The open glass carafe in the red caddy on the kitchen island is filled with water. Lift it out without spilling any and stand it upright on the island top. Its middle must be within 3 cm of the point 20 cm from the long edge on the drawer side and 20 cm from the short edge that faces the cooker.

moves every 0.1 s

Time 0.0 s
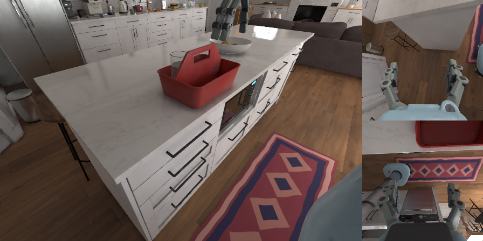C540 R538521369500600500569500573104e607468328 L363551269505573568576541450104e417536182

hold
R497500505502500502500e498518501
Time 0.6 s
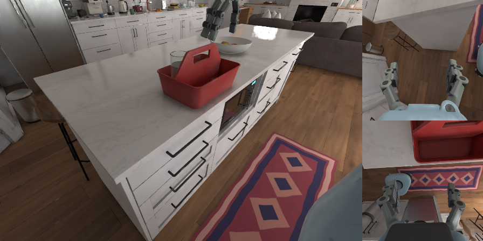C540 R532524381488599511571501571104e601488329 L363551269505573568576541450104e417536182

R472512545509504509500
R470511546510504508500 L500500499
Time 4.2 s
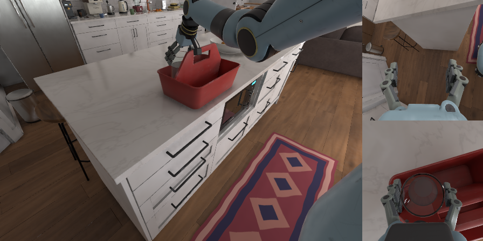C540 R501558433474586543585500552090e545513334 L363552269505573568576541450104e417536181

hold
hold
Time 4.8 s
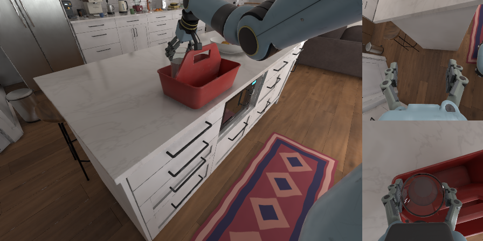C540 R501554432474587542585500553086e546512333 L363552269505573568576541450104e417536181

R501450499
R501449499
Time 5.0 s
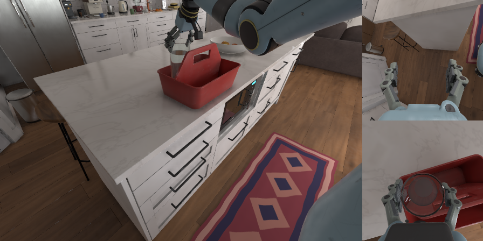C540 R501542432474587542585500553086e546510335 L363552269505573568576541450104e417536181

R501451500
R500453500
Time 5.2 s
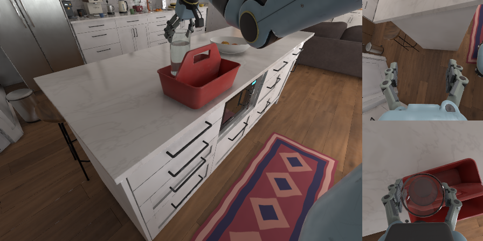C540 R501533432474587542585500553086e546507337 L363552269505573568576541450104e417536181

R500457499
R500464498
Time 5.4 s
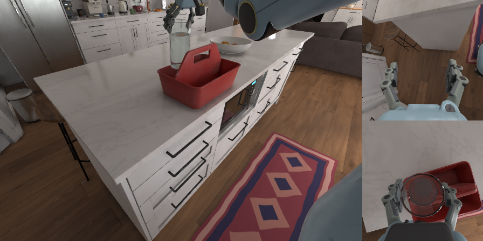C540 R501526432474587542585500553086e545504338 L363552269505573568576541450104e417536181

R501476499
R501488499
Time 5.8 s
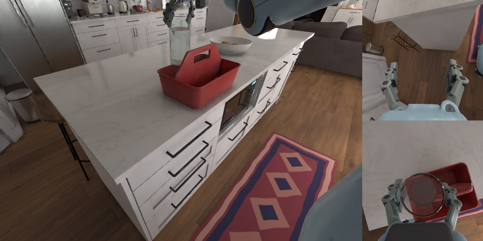C540 R501522432473586543585500553086e545502339 L363552269505573568576541450104e417536181

hold
hold
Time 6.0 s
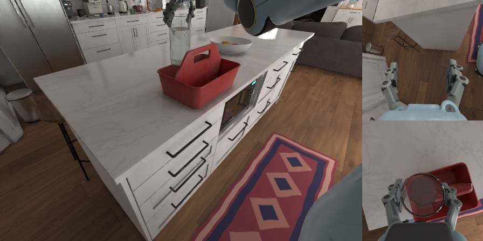C540 R501522432473586543585500553086e545502339 L363552269505573568576541450104e417536181

hold
R501495497
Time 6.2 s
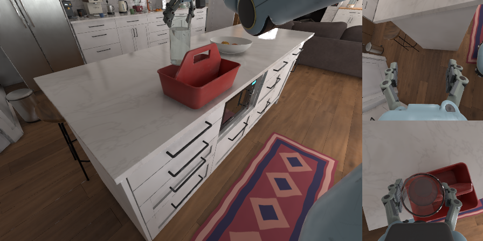C540 R501522432473586543585500553086e545502339 L363552269505573568576541450104e417536181

hold
hold
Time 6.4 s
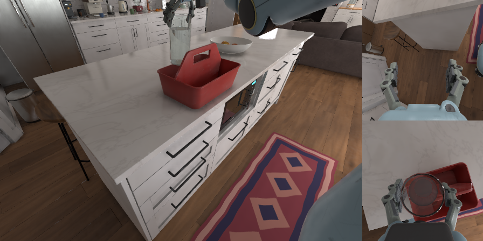C540 R501522432473586543585500553086e545502339 L363552269505573568576541450104e417536181

hold
R494495492
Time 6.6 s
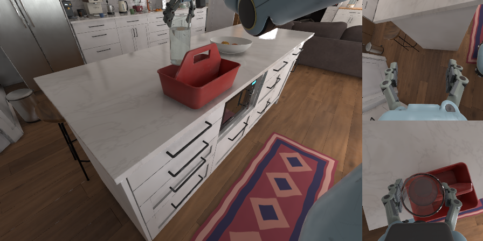C540 R501522432473586543585500553086e545502339 L363552269505573568576541450104e417536181

R486495484500499499500
R475495474500498500500
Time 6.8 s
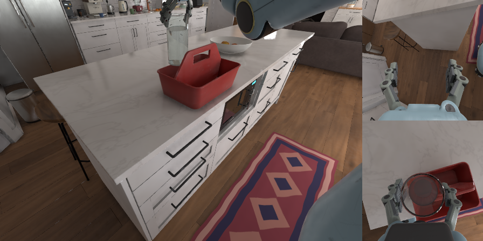C540 R498522428474587543585499553086e544503338 L363552269505573568576541450104e417536181

R467495468500497500500
R463495464499497500500
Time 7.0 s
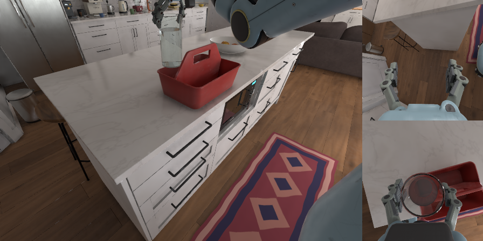C540 R490521422473587542584499555086e542507336 L363552269505573568576541450104e417536181

R462497462499496500500
R462500460500496501500
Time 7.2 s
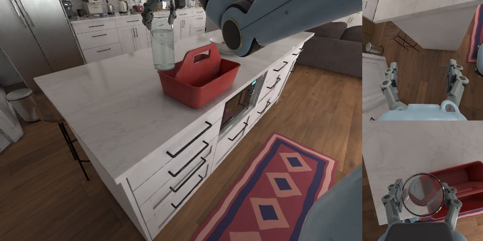C540 R484521416473587541583499556086e537510333 L363552269505573568576541450104e417536181

R464504459500496501500
R466509459499497501500
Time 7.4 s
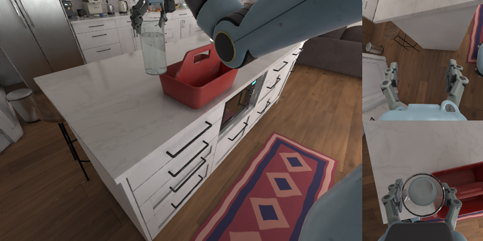C540 R474523406471587541581499559086e533515330 L363552269505573568576541450104e417536181

R468513460499497500500
R471518460500496500500
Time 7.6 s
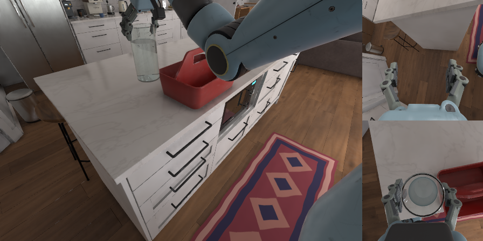C540 R469526400470587540580499560086e529519325 L363552269505573568576541450104e417536181

R474522460500496501500
R476526460499497501500
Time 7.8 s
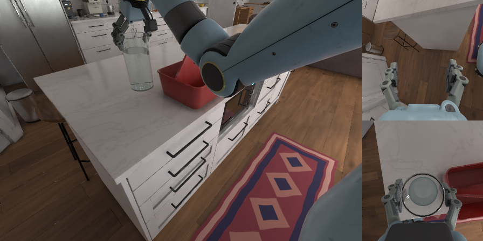C540 R462533390469586540578499563086e527525319 L363552269505573568576541450104e418536181

R477527462499497500500
R480531466499496500500
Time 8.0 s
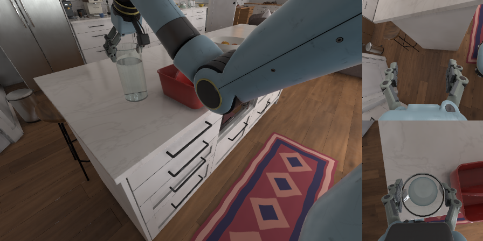C540 R457540382468586539576499565086e524530312 L363552269505573568576541450104e417536181

R483535471498496500500
R490534481
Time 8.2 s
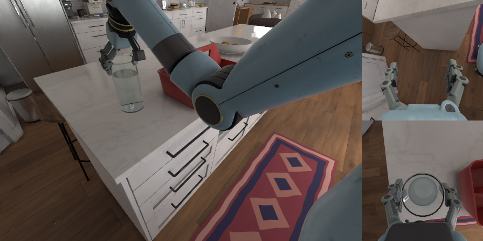C540 R453548377467587537575500567086e523534306 L363552269505573568576541450104e418536181

R496529489
R500520495
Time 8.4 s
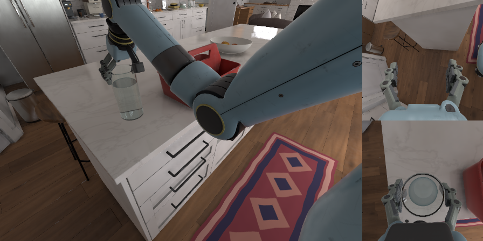C540 R453555376467587537575500567086e523537303 L363552269505573568576541450104e418536181

R501512497
R501506499500500500500
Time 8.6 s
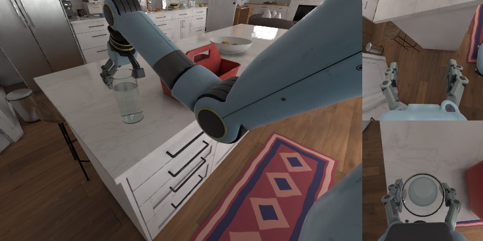C540 R453558376467587537575500567086e524538302 L363552269505573568576541450104e417536181

R501505498
R501502498
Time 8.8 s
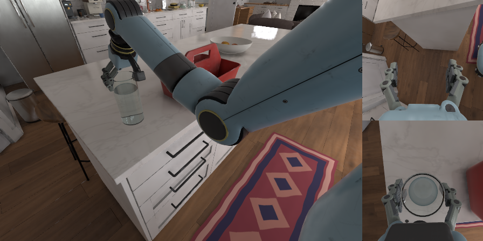C540 R453559376467587537575500567086e524538301 L363552269505573568576541450104e418536181

hold
hold
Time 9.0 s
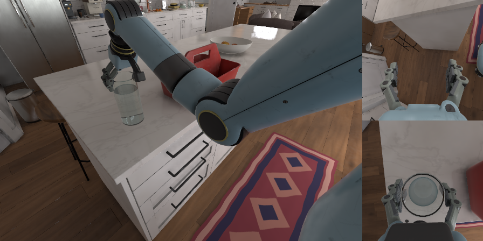C540 R452559376467587537575500567086e524538301 L363552269505573568576541450104e417536181

R501499500500500500512
hold
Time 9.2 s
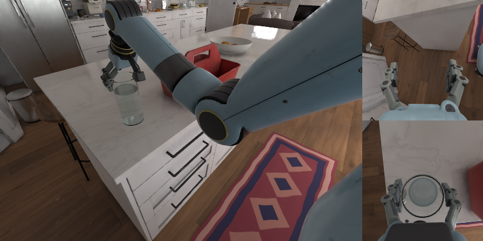C540 R452559376466586537575500567094e524538301 L363552269505573568576541450104e417536181

R501500499
hold
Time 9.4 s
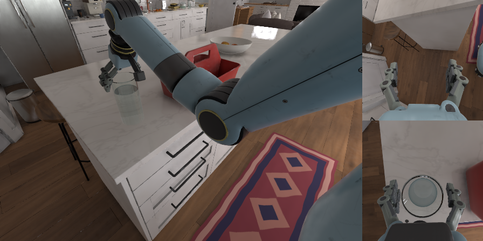C540 R452559376466587537575500567103e524538302 L363552269505573568576541450104e417536182

R502497497
R506488494
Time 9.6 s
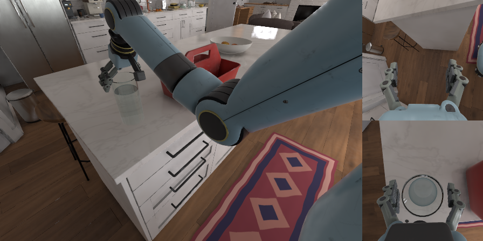C540 R453559375467587537575500567104e524538301 L363552269505573568576541450104e417536181

R510475489
R514465485
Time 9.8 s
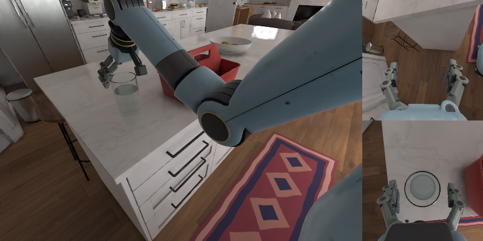C540 R455552372466587537574500567104e525539301 L363552269505573568576541450104e417536181

R516459483
R517457482
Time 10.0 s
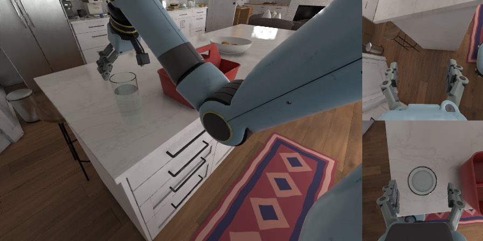C540 R459543369466586537574500567104e526539302 L363552269505573568576541450104e417536182

R515461484
R512470487
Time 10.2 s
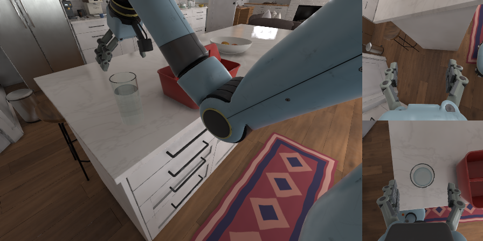C540 R462536365466586537574500567104e526538303 L363552269505573568576541450104e417536182

R508481492
hold
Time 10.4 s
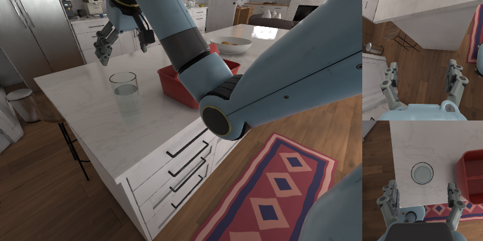C540 R463532364466586537574500567104e526538304 L363552269505573568576541450104e417536182

hold
R500500500
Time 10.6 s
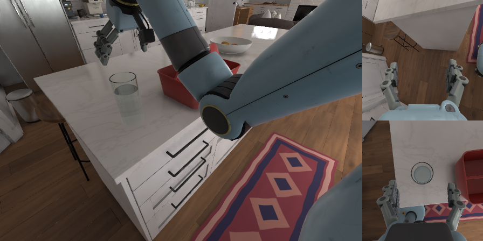C540 R463532364467587537574500567104e526537304 L363552269505573568576541450104e417536181

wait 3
R500500500
R500500501
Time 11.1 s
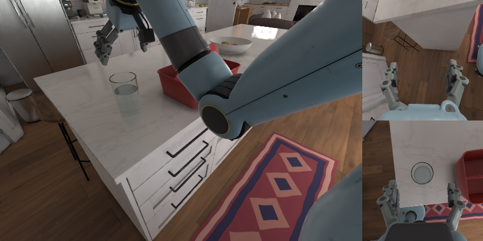C540 R463532364467587537574500567104e526537304 L363552269505573568576541450104e417536181

hold
hold
